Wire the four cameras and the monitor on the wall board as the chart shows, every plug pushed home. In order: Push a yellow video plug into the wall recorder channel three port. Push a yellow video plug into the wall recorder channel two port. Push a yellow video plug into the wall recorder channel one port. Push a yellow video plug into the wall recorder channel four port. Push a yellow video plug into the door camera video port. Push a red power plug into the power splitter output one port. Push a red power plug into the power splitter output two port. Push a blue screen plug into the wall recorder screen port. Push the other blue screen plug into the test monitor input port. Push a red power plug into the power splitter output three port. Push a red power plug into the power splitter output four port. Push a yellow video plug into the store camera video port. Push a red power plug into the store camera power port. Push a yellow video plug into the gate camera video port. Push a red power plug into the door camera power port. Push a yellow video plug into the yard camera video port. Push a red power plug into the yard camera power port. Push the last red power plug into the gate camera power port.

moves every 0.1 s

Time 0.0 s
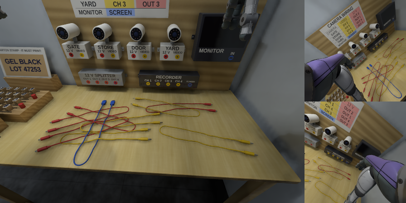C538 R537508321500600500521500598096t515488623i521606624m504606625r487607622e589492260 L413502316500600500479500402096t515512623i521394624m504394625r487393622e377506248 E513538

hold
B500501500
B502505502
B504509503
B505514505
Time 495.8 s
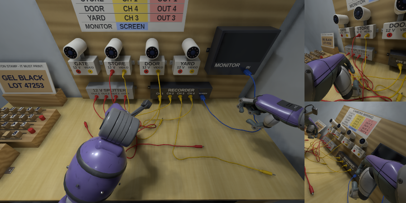C543 R574581322479590538456457579012t517528607i517567608m506543574r490540566e616563216 L476596332523589540577509437013t517473606i517433608m506457574r490460566e446603251 E500543

L560514512497488498500e541487527
L560514513497487497500e532479535
L556514513497488497500e529474537
L556515513497488497500e533470534
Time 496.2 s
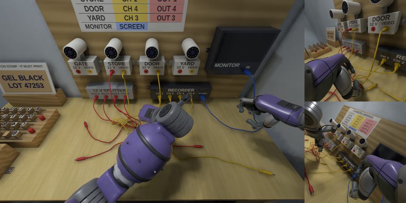C543 R573581322479590538456457579012t517528607i517567608m506543574r490540566e616563216 L502602337518590540588504452013t517473606i517433608m506457574r490460566e462594265 E500543

L552518512497489497500e535469528
L544521510498491498500e532471520
L525522506498494498500e518482511
L508520502e502494506
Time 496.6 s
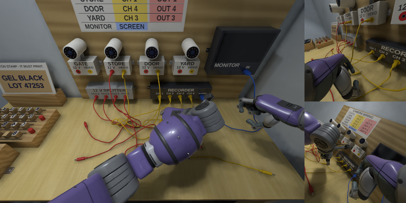C543 R573582322479590538456457579012t517528607i517567608m506543574r490540566e616563216 L520611342514591540594501465013t517473606i517433608m506457574r490460566e475583274 E500543

L500514500e495499504
L499507500e495499503
hold
hold
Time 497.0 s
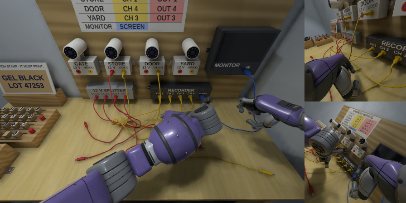C543 R573582322479590538456457579012t517528607i517567608m506543574r490540566e616563216 L520615342515591540594500465013t517473606i517433608m506457574r490460566e474582275 E500543

L500500500500500500500
hold
L499502500
L498510503500501500500e496499503
L496518507e493497506
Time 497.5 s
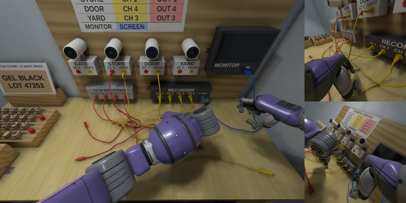C543 R573582322479590538456456579012t517528607i517567608m506543574r490540566e616563216 L520617342515591540594500465013t517473606i517433608m506457574r490460566e473582276 E500543

L491518510e490497508
L487515511e487497509
L484508511e484496510
L482503510e481495510
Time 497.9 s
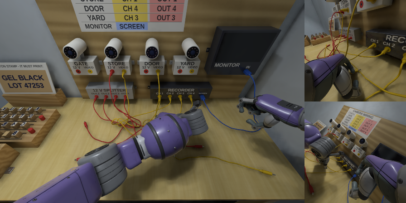C543 R573581322479590538456456579012t517528607i517567608m506543574r490540566e616563216 L514623347515591540594500465013t517473606i517433608m506457574r490460566e468580280 E500543

L482501509e481494510
L483502509e482493510
L486506506e485494508
L490509503e489496505
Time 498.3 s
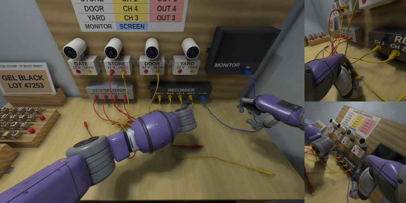C543 R573581322479590538456456579012t517528607i517567608m506543574r490540566e616563216 L507625350515591540594500465013t517473606i517433608m506457574r490460566e460578284 E500543

L495511499e494498502
L497510498e496499501
L499507498e497498502
Le498497502
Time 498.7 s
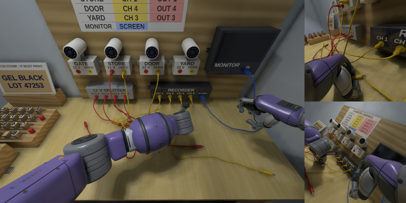C543 R573581322479590538456457579012t517528607i517567608m506543574r490540566e616563216 L506628350515591540593500465013t517472606i517433608m506457574r490460566e458577285 E500543

L500502500m500500501
Lr501500501
hold
hold
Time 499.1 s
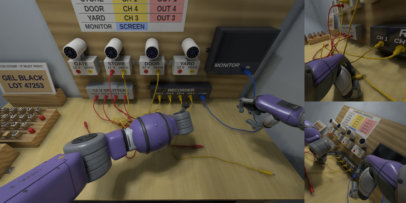C543 R573582322479590538456456579012t517528607i517567608m506543574r490540566e616563216 L506628350515591540593500465012t517472606i517433608m506457575r491460566e458576285 E500543

hold
hold
Lt500495501i500505500r499500500
Lt500495500
Li500505500
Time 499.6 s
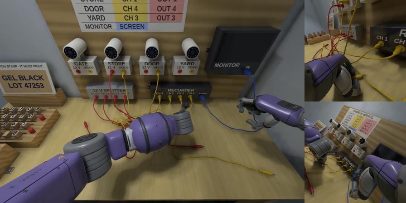C543 R573582322479590538456456579012t517528607i517567608m506543574r490540566e616563216 L506628350515591540593500465007t518469606i518437608m506457575r490460566e458576285 E500543

Li501505500
Li501505500
Lt500499500i501505500
Lt500497500i500505500
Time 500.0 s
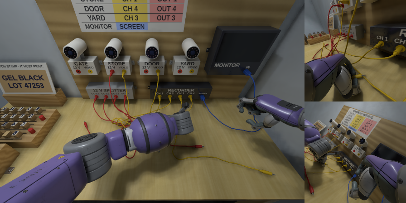C543 R573582322479590538456456579012t517528607i517567608m506543574r490540566e616563216 L506628350515591540594500465003t518467606i519443608m506457575r490460566e458576285 E500543

Lt500498500i500503500
Lt500497499i500504498m500500499r500500499
Lt501492496i502508495m500500497r500500497
Lt501488494i502511493
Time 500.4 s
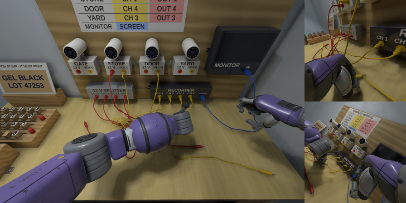C543 R573582322479590538456456579012t517528607i517567608m506543574r490540566e616563216 L506628350515591539594500465000t518466606i519444607m506457573r490460565e458576285 E500543

Lm500500497r500500497
Li502510495m500500497r500500497
Lm500500497
Lm500500497r500500497
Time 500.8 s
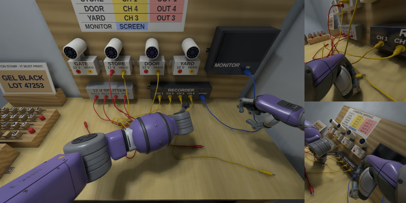C543 R573581322479590538456456579012t517528607i517567608m506543574r490540566e616563216 L506628350515591539594500465000t518466606i519445607m507457569r490460561e458576285 E500543

Li502511494m500500497r500499497
hold
Lm500500497r500499497
L501498500
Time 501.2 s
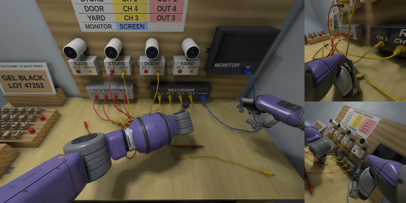C543 R573582322479590538456456579012t517528607i517567608m506543574r490540566e616563216 L506628350515591539594500465000t518466606i522445608m507457566r490459558e458576285 E500543

L503493499e500495504
L510490497t501490495i499509495m500499498r500499498e504491506
L518489494t501493497i498506497e511488506
L523490491t501495498i498505498r500499499e517487505
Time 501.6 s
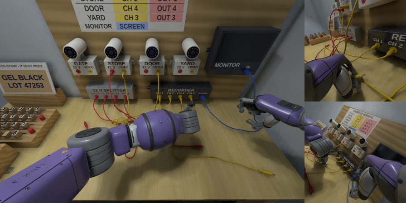C543 R573581322479590538456457579012t517528607i517567608m506543574r490540566e616563216 L511624348515591540594500465000t517466607i519445608m507456563r490458556e461573287 E500543

L524490491m500499499r500499500e519488503
L522491492t501494497i501506497
L518493494
L513495496
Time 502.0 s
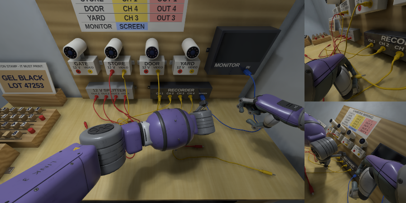C543 R573581322479590538456457579012t517528607i517567608m506543574r490540566e616563216 L520621345515591540594500465001t517466607i519445608m507455563r490457556e468569287 E500543

hold
hold
hold
hold
L501488499499502499500
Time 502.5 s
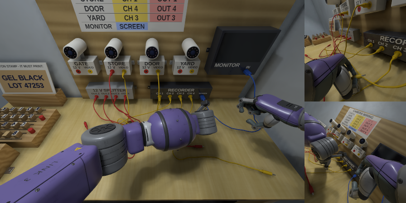C543 R573581322479590538456457579012t517528607i517567608m506543574r490540566e616563216 L521620345515591540594500465001t517466607i519445608m507455563r490457556e470569287 E500543

L502475498499504498500e489487511
L502464497499505497500e485477516
L502456497498506496500t501493497e483468519
L497455496497506494500t501492496i501507496e477465519
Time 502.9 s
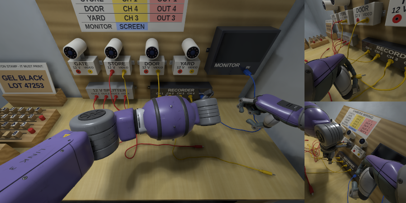C543 R573582322479590538456456579012t517528607i517567608m506543574r490540566e616563216 L522606343522590537590495458001t517466607i519445608m507455563r490457556e463560293 E500543

L488457495496504491500t502491495i502508495e468473515
L473464494494500487500t502490495i502509495e456488508
L461475494493496484500t501489494i502510494e446501501
L455484494493494482500t501488494i502511494e442507494
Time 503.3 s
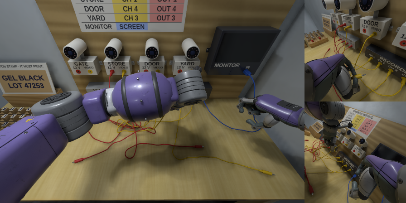C543 R573582322479590538456456579012t517528607i517567608m506543574r490540566e616563216 L512590340539587530587476458001t518466607i519445608m507455563r490457556e445554297 E500543

L452488494492493482500e441510488
L451489494492492482500e443510482
L452491494493492482500e445509478
L453491494493493483500e448506474
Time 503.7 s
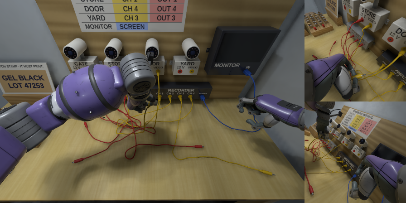C543 R573582322479590538456456579012t517528607i517567608m506543574r490540566e616564216 L495585338556578527582451470001t517466607i519445608m507455563r490457556e420558289 E500543

L453491494493493483500t501489494i502510494e451505471
L462492496494495486500t501490495i502509495e462502474
L473495497495496490500t500494497i501506497e474501481
L487497498498498495500i501505497
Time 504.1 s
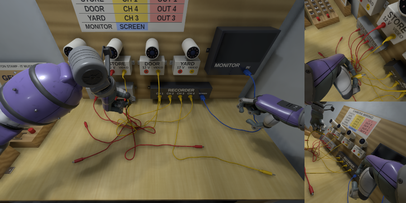C543 R573581322479590538456456579012t517528607i517567608m506543574r490540566e616563216 L477581335571565527570431482001t517466607i519445608m507455563r490457556e403559278 E500543

L497500499
Lt501494497
Li501506497
hold
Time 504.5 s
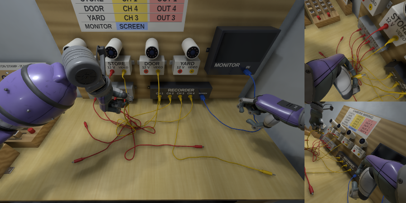C543 R573581322479590538456456579012t517528607i517567608m506543574r490540566e616563216 L475580335572564527569429483001t517466607i519445608m507455563r490457556e402559277 E500543

hold
L489498505498498496500
L478497510497496492500
L469496513497495489500
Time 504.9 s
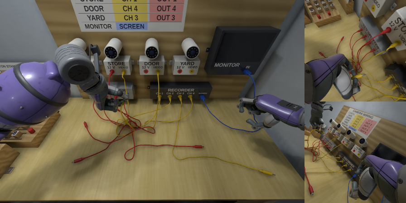C543 R573581322479590538456456579012t517528607i517567608m506543574r490540566e616563216 L471579337575560528565425487001t517466607i519445608m507455563r490457556e399559275 E500543

L463496515497495487500
L460495517496494486500
L461494517496494486500
L461495517496494486500t501492496i502507496
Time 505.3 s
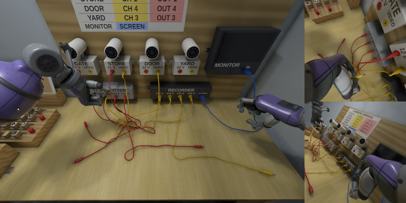C543 R573581322479590538456456579012t517528607i517567608m506543574r490540566e616563216 L455577344583546531549413496001t517466607i519445608m507455563r490457556e392558267 E500543

L460495517496494486500t501491496i502508496
L461495516497493486500t501490495i502509495
L462495517497493486500t501489495i501510494
L465496518496494487500t501488494i500511493
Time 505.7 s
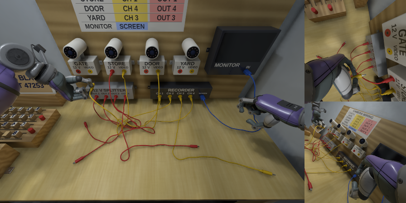C543 R573581322479590538456456579012t517528607i517567608m506543574r490540566e616563216 L437574351588529538529404505001t517466607i521445608m507455563r490457556e389558264 E500543

L469496521497495489500
L481498525498497493500t502488494
L492500528
L498501525500499500500
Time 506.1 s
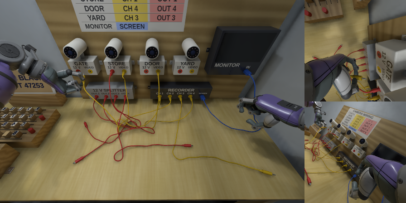C543 R573581322479590538456457579012t517528607i517567608m506543574r490540566e616563216 L428573362589519541517402510000t515465607i526447607m507455563r490457556e394556271 E500543

L500501520t505488493
L500500512
L500500505t505492496i494507496
Lt505495497i494504497
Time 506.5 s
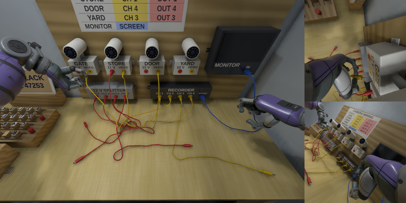C543 R573581322479590538456457579012t517528607i517567608m506543574r490540566e616563216 L428573368589520541517402510000t516465607i524446608m507455563r490457556e398554277 E500543

Li496505497
Li500505498
Li501505498
L500500501
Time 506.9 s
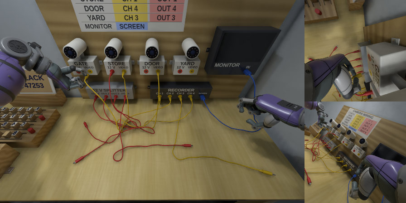C543 R573581322479590538456457579012t517528607i517567608m506543574r490540566e616563216 L428573368589520542517402510001t520466606i519445609m507455563r490457556e398554276 E500543

hold
L500500500
L500500500500501500500
L500501502504503500500t500494498i501506497
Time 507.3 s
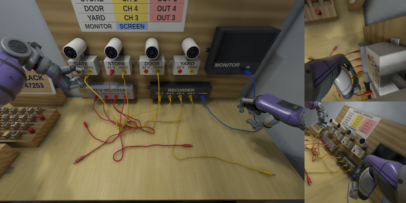C543 R573581322479590538456457579012t517528607i517567608m506543574r490540566e616563216 L428573368589520541517402509001t520466606i519445609m507455563r490457556e398554277 E500543

L500501504508505500500
L500501504509505499500
L500501504508504499500
L500501503505503500500
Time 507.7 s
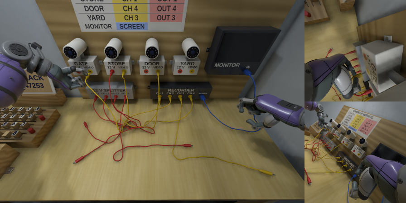C543 R573581322479590538456457579012t517528607i517567608m506543574r490540566e616563216 L428573370592514537517402496001t519466607i519445609m507455563r490457556e399555277 E500543

hold
L500499500501500500500
hold
Lt499495498i501506496
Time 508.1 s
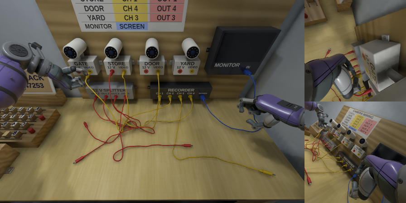C543 R573581322479590538456457579012t517528607i517567608m506543574r490540566e616563216 L428573370592514536517402494001t519466607i519445609m507455563r490457556e399555277 E500543

hold
L500501501t499494497i501507495
L499501504498501501500t500493497
L498500507497502501500i502508496
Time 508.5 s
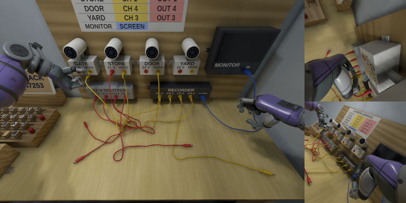C543 R573581322479590538456457579012t517528607i517567608m506543574r490540566e616563216 L428573370592514536517402494001t518466607i519445608m507455563r490457556e400554278 E500543

L498499508
L498499507
Lt502492497i501508495
Lt503491495i501510493
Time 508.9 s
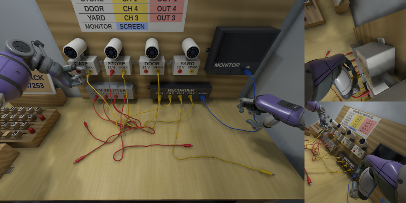C543 R573581322479590538456456579012t517528607i517567608m506543574r490540566e616563216 L427573373593515534518402496001t517466607i520445609m507455563r490457556e403551282 E500543

Lt503489494i501511492
Lt503488494i501512492
Lt503486493i501514491
Lt503485492i502515490
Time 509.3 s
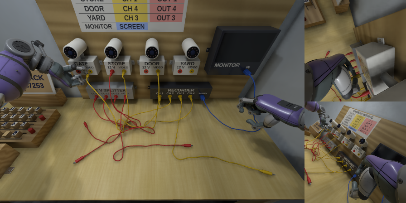C543 R573581322479590538456456579012t517528607i517567608m506543574r490540566e616563216 L427573373593515534518402496000t517465606i519445609m507455563r490457556e403551282 E500543

hold
hold
hold
hold
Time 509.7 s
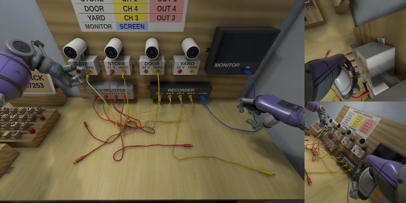C543 R573581322479590538456456579012t517528607i517567608m506543574r490540566e616563216 L427573373593515534518402496000t517465606i519445609m507455563r490457556e403551282 E500543

L499500497
L500500494t503487493i502513490
L500500495t503489495i502511492
Lt502493498i501508495
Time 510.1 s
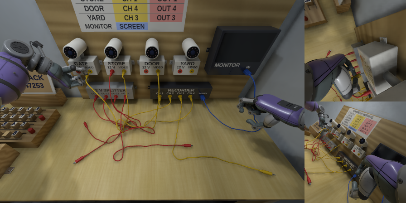C543 R573581322479590538456457579012t517528607i517567608m506543574r490540566e616563216 L427573371593515534518402496000t518465606i519445608m507455563r490457556e401552280 E500543

L500500499t501495498i501506496
hold
hold
hold
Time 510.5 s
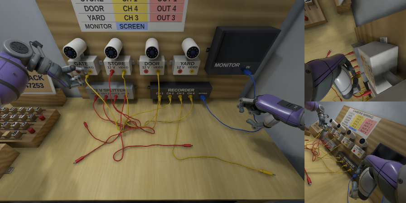C543 R573581322479590538456457579012t517528607i517567608m506543574r490540566e616563216 L427573371593515534518402496001t518466607i519445608m507455563r490457556e401553280 E500543

L501500501500504500500t500494497i501507495
L501501502500507500500t500493497
L502501504500506500500i502508495
L501500505499504500500
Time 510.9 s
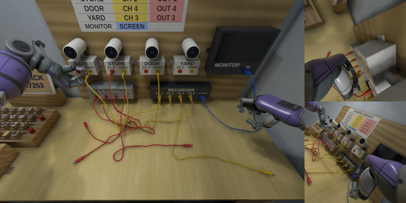C543 R573581322479590538456457579012t517528607i517567608m506543574r490540566e616563216 L427573371595515527517402495001t518466607i519445608m507455563r490457556e404549284 E500543

L499499506
L498499506
Lt502492497i501509494
Lt503491496i501510493
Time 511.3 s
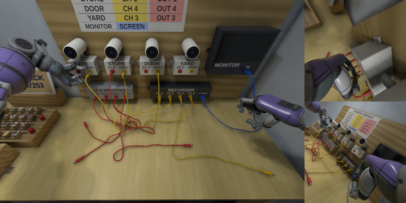C543 R573581322479590538456456579012t517528607i517567608m506543574r490540566e616563216 L427573373596515525517402496001t517466607i520445609m507455563r490457556e408545288 E500543

Lt502489495i501512492
Lt502488494i502513491
Lt501492497i501509494
Lt502491496i501511493
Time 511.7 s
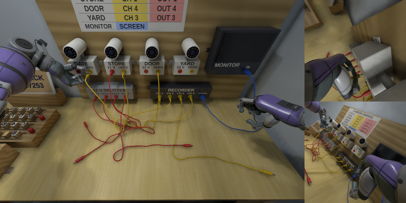C543 R573581322479590538456457579012t517528607i517567608m506543574r490540566e616563216 L427573374595515526517402495001t517465607i519445608m507455563r490457556e409545288 E500543

Lt502493497i502509494
Li502508495
hold
Lt501492496i501510493
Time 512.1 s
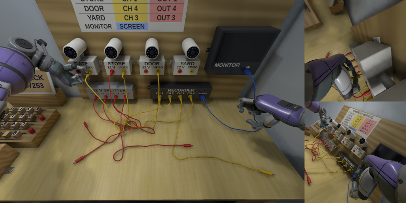C543 R573581322479590538456457579012t517528607i517567608m506543574r490540566e616563216 L427573373595515526517402496001t518466607i520445609m507455563r490457556e408545288 E500543

L500499501t502489495i502512492
L500499503t502485492i502516488
L499499504t503483491i503517487
L499500505t503482489i504518486
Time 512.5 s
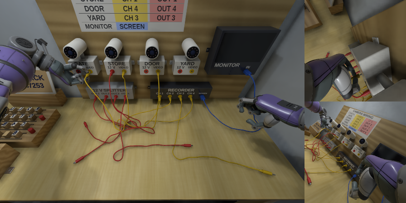C543 R573581322479590538456456579012t517528607i517567608m506543574r490540566e616563216 L427573374595515526517402495000t518465607i519445608m507455563r490457556e410543289 E500543

L500500505
L500500505t503482490
L501499504501500501500
Le505493504
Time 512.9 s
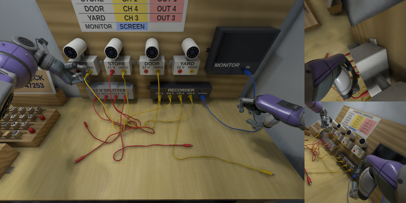C543 R573581322479590538456456579012t517528607i517567608m506543574r490540566e616563216 L427573376595516525517402495000t517465606i519444609m507455563r490457556e414537293 E500543

hold
hold
hold
hold
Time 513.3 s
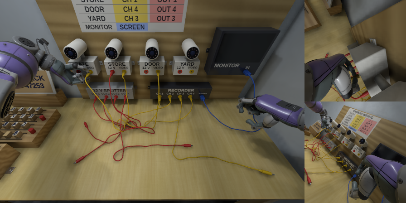C543 R573582322479590538456456579012t517528607i517567608m506543574r490540566e616564216 L427573376595516525518402495000t517465606i519444609m507455563r490457556e415537293 E500543

L501499502
hold
hold
L500500504501497500500
L500500503502493499500
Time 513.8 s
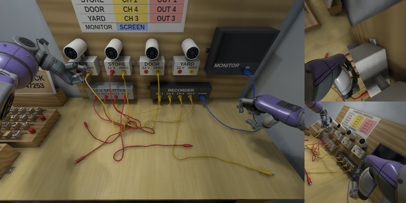C543 R573582322479590538456456579012t517528607i517567608m506543574r490540566e616564216 L427574377595516527518402495000t517465606i519444609m507455563r490457556e413540292 E500543

L500499500502491499500
L500499499502490499500
L500499499502491499500e482518482
L500499499501493499500
